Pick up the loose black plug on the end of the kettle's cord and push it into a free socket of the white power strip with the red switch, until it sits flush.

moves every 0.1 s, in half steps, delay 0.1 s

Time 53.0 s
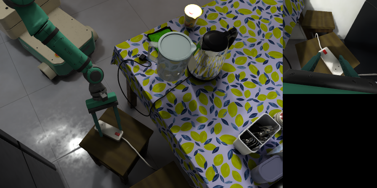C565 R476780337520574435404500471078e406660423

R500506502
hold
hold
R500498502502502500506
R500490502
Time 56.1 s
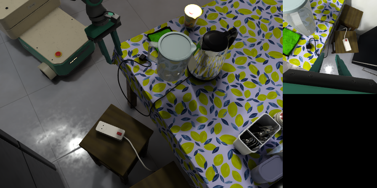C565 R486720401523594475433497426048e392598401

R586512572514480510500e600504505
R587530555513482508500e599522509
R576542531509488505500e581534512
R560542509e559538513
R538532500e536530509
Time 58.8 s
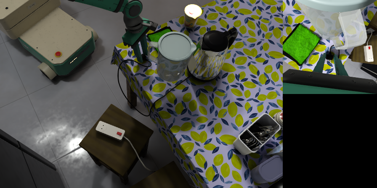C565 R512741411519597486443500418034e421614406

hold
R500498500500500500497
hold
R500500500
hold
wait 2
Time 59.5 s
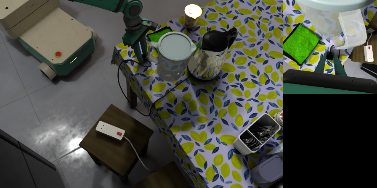C565 R512741411519597486443500418029e421614406

R498498502500506500500
R494496503500516500500
R491496505500530500500
R487496510500542500500e498514502
R486498512498550500500e503516504
R485498510498554500500e503520506
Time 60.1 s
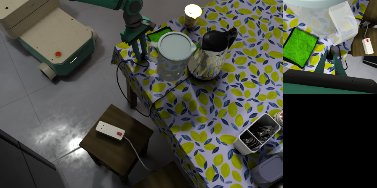C565 R509740413515597482424500435029e421617406

R484500513500554500500e501524506
R483500511500554500500e501524506
R483500511500556500500e503526508
R484500513500556500500e505526509
R483502511500556500500e505526509
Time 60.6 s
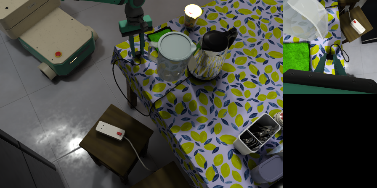C565 R505740416504597476402500482029e421624408

R484504513500554500500e503526510
R483504511504554499500e497526509
R484504513512552498500e484528504
R485502508525542494500e457528498
R491502507537532488500e435530496
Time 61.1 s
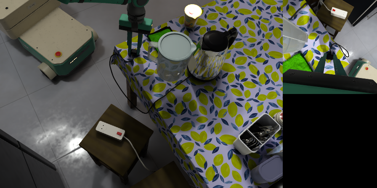C565 R501741419495598483405500531029e417631409

R495502505546518483500e423532498
R499502504549506478500e422538504
R500502502551500476500e431546513
R501502504553500476500e446552520
R500500502551500476500
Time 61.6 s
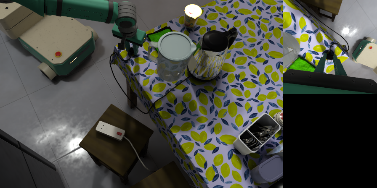C565 R500741420512596526409500542029e399642411

R500502502551500476500
R501504504553498476500
R500500500551500476500
R502502502547500479500
R502502502544500481500
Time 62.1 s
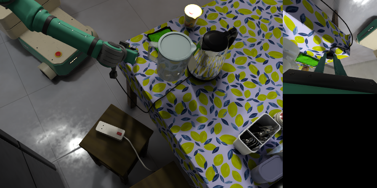C565 R499740420531569566409500542029e402657420

R501504504532500485500
R500502502519500491500
R500502502510498497500
hold
hold
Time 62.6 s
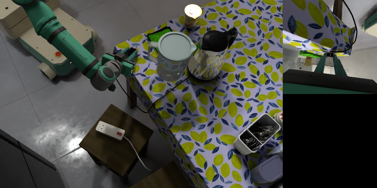C565 R499740420536549579409500542029e413660424

R502502500498500500500
hold
hold
R500502500498500500490
hold
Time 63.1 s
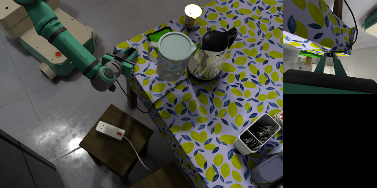C565 R500740420536550579409500542029e412660424

hold
hold
hold
hold
R503492504
R503480506
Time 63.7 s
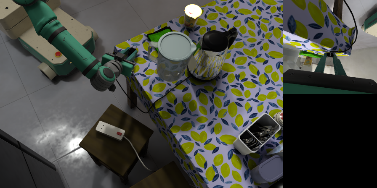C565 R500740421536550579409500542028e411660424

R503466508494494503500e475480482
R502458510489486506500
R495454507481480507500
R490454502475478508500
R476464488473476508500
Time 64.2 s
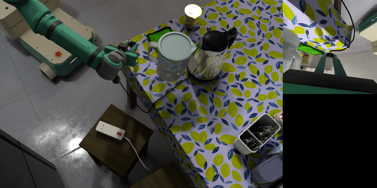C565 R499729422524562574405500530028e405652417

R464480475475474508500
R456494464475474506500
R455504458472474504500e490460477
R455510456472474502500e487462480
R455512458472476502500e483466482
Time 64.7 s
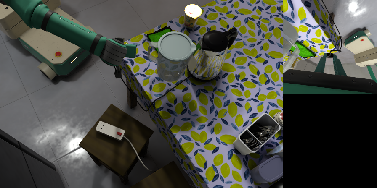C565 R488728413504580559400500506028e402641411

R457512458472476500500
R457514456471474498500
R459520458473474498500
R463524459473476496500
R464528461473476496500e469484493
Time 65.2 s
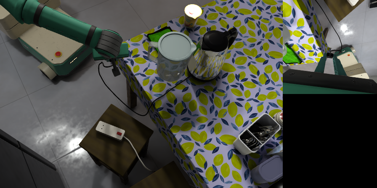C565 R476733402494593536402501483028e395636409

R468532462473476494500e469486495
R472536464472476492500
R472538466472474490500
R472538466472474490500
R475540467474476488500
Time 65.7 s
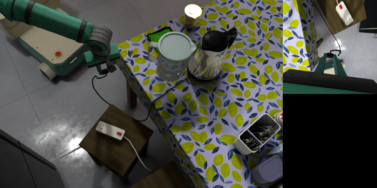C565 R468743392496599510409500459028e385635409

R477540467476476488500e455506507
R477538467476476486500e453506509
R477536467476476486500
R477536469477476483500
R477536469477474483500
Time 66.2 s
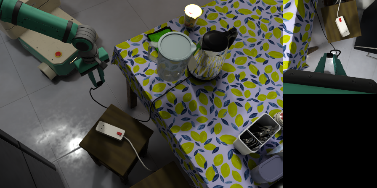C565 R462753383510599488420500440028e372638412

R477536469479474481500
R479536471479476479500
R479536471481476479500e448522528
R481534471481476479500e456518527
R483534468483476478500
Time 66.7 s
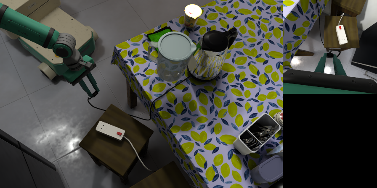C565 R456763375532591475437500422028e358643419

R487532466484476476500
R492528461484476476500
R503518455486476476500
R516508449486476476500
R527502437491482481500
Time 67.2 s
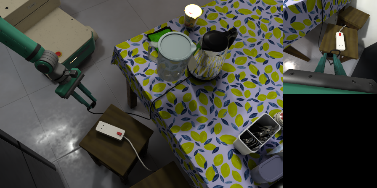C565 R455770364557578473457500410028e361641417

R533498426494488487500e613470456
R536494422497494492500e603492474
R536496430e582510491
R525498450498500500500e551516500
R513500468e523516505
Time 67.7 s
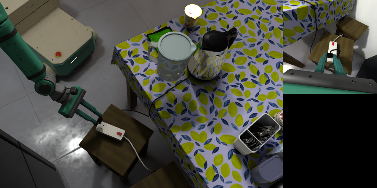C565 R464770346563573475463501407028e387639410

R503498481
hold
R502500498
hold
hold
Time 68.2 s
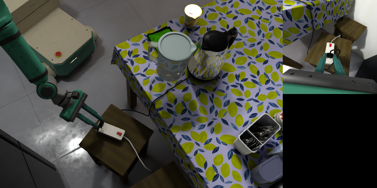C565 R465769343563573474462500407028e389640410

R498500500
R494498501
R501500504
R506500501
R508500501
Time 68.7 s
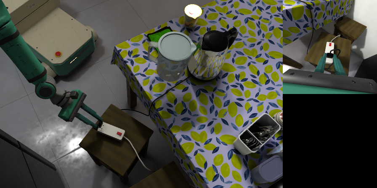C565 R464770344563573474462500407028e387640411

hold
hold
R498498500
R496498499
hold
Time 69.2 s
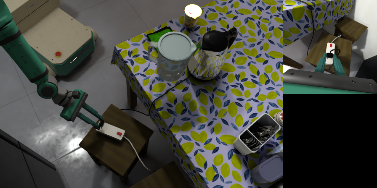C565 R465769344563573474462500407028e388640411

R500500498
R500500498
R500502498
R500506500
R502512502
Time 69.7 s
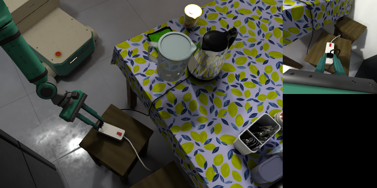C565 R464770343563573474462500407028e388640411

R502514502e498520510
R500512500
R498508498
hold
hold
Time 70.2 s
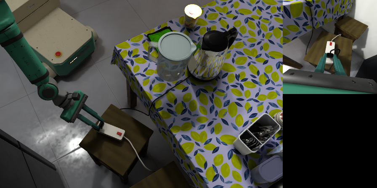C565 R464773344563573474462500407028e389644413

R500500500
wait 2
R502502500
R502504500e493514507
R502508500498500498500e493518509
R500510500e499518508
R500514502e503518510
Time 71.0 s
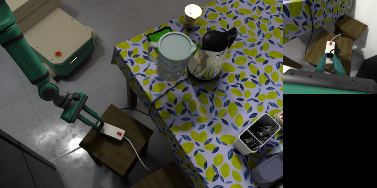C565 R465774344564573474462500407028e389647414

R500512500e503518510
R500514502e505518509
R500514500e508518511
R500516500e510520511
R500518500e512520512
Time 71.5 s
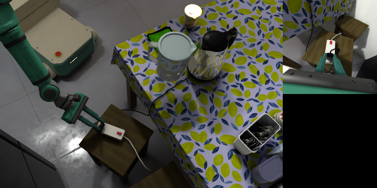C565 R465777343564572474463500407028e390651416

R498522502e514522514
R498526502e517526516
R498528502e519530519
R498532502e521532519
Re523530519
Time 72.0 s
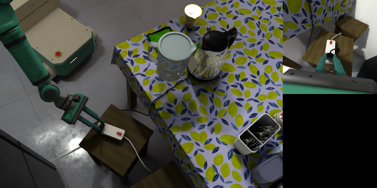C565 R465777343565571474463500407028e389653417

hold
R498524502
R498516502
R498510502e502502502
R498504502e498498498
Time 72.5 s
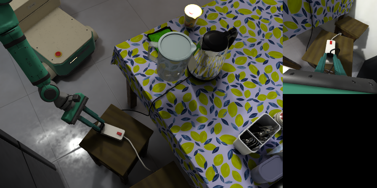C565 R465777343565571474463500407028e388653418

Re500496498
hold
hold
R500500500500500500500
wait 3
R500500500500500500510
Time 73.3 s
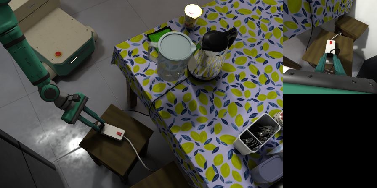C565 R465777343565572473462500407028e388653418

R500500500500500500508
hold
hold
hold
hold
hold
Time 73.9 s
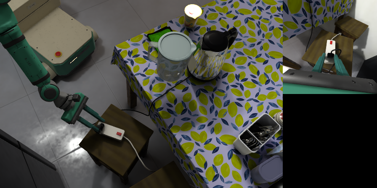C565 R465777343565571473462499407036e387653418

hold
hold
R494492503502500502500
R487482508503500504500
R476468516
R469462523
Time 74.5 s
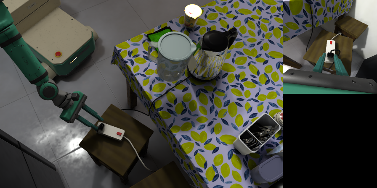C565 R462773345563573474462500407036e381647415

R473466520
R484478515
R493488507
hold
R500500502
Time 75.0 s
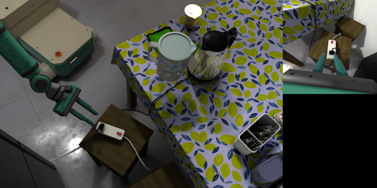C565 R458768349563573474462500407036e372641414

hold
R500500500500500500464
R500500502500504500500
R503500508500508500500
R506502515500516500500
R511506521500522498500
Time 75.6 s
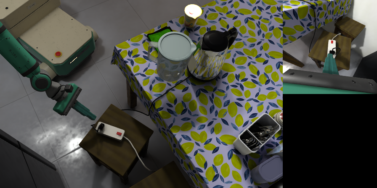C565 R458768350562573471458500409000e369643415

R516508524498528498500
R520512523498532498500
R521518519498534498500
R520522513498536498500
R519528507498536498500
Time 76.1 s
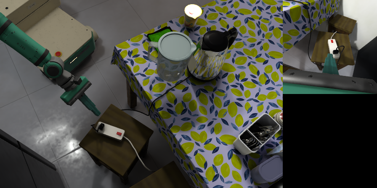C565 R463772355553572454435500424000e362661430

R516532502498536498500
R512534496498534498500
R507536495498532498500e549562553
R503538491498520500500e545540531
R501536492500508500500
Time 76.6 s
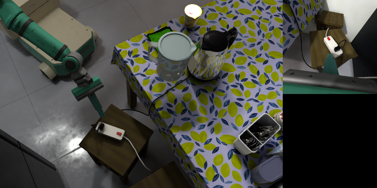C565 R466781355537571440415500448000e373679444

R499522494
hold
hold
hold
R499500494
R496500486
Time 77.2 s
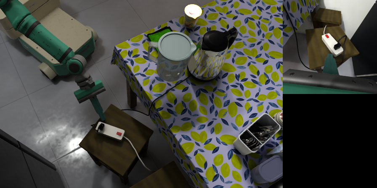C565 R466784354536571439414500449000e375680444

R488500476500502500500
R481498467500506500500
R477498459500508500500
R481498456500508500500
R486500451498506500500
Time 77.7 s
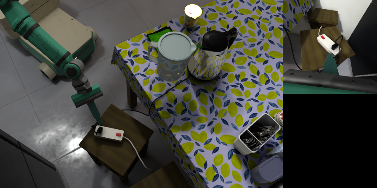C565 R462784346534571438412500453000e378678441

R492500451498506500500
R499500452500508500500
R503500453500508500500
R507500452500508500500
R511500454500508502500
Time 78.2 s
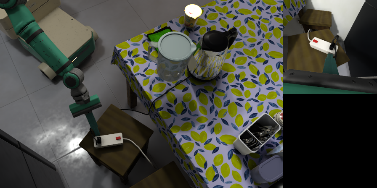C565 R461784333530571436409500458000e391675436

R518500457500508502500
R519498463500508500500
R516498473
R510500484500504500500
R505498491
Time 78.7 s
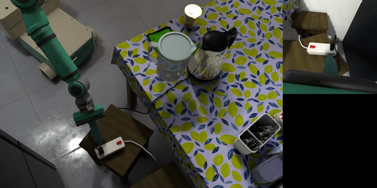C565 R465784323526571434407500464000e409671432

hold
hold
hold
R499498504498498500500
R496494511
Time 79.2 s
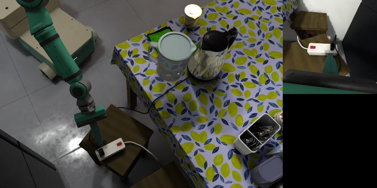C565 R465784322525571434406500465000e409671433

R492484513500496500500e430502495
R490472514500494498500e418496490
R489460508498492498500
R490454500498490500500
R493456491500490500500
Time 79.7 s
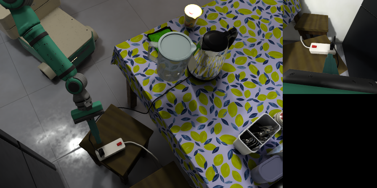C565 R463777325529570434408500460000e389670431

R498462488500492500500
R502472490500494500500
R503484491500496498500
R501492496
hold
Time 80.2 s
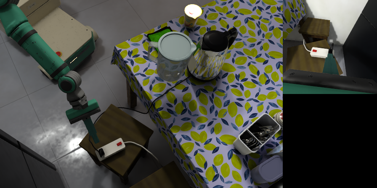C565 R463769323533569436411500455000e385665427

R500500500
hold
R500500500500500500526
R502500498
R505502493
R508508487
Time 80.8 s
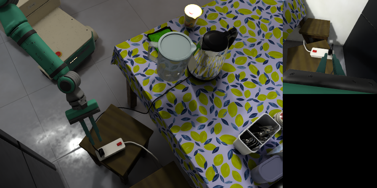C565 R463769322533569436411500455026e386665427

R509510480
R512514476
R512518476
R511520480500500502500
R509516480
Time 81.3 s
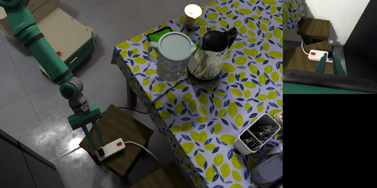C565 R466773317533569436411500455026e401664425

R508508485500500500500
R505504491
R501502496
hold
hold
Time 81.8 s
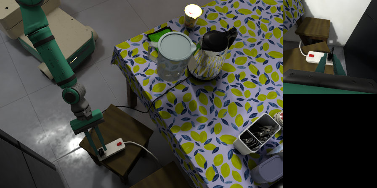C565 R467775314533569436411500454026e411663426

hold
hold
R500500500500500500497
R500500500500500500496
hold
R500498500500500500497
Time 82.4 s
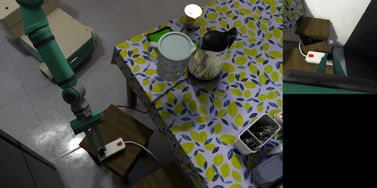C565 R467775314533570436411500454022e411663426

hold
R500500500500500500497
hold
R500500500500500500497
hold
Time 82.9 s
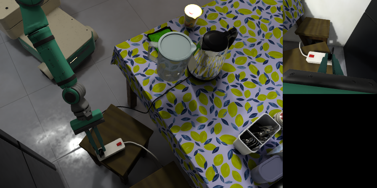C565 R467775314533569436411500455016e411662426

hold
R500500500500500500496
R500500500500500500508
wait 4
R500502502500498500500
R501502504500494500500
R502500510500488500500
R500500514500482500500
R500502516500480500500
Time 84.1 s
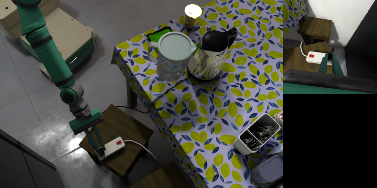C565 R467775315538569439415500447016e408661424

R499502518500478500500
R497502519500476500500
R499502518500478500500
R501502518500480500500
R500502516500480500500
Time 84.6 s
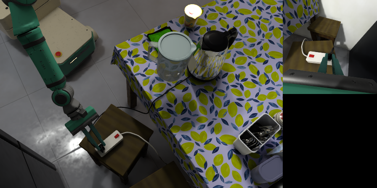C565 R467775320549569447427500432016e405658421

R500502514502484502500
R502502510502492502500
R503502506500496500500
hold
hold
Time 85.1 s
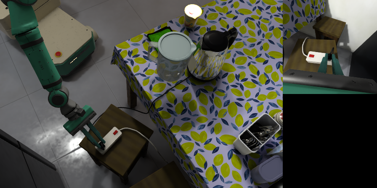C565 R467775321553569451432500426016e405657421

hold
hold
R500500500500500500500
hold
hold
hold
R500500500500500500510
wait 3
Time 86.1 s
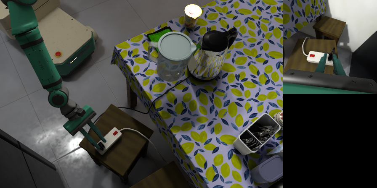C565 R467775321553569451432500426026e405657421

hold
hold
R495496505500500500524
R490488512
R483472519
R471456525
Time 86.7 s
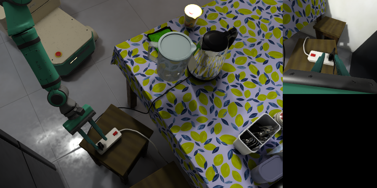C565 R466773323553569451432500426050e394653417

R466442530
R465434534
R471438533
R476448528
R483464519
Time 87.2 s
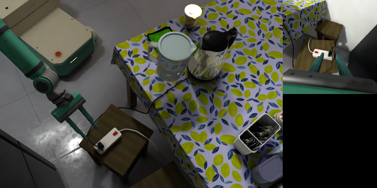C565 R457757331553569451432499427050e364645418

R485480510
R493492505
hold
R500500500
hold
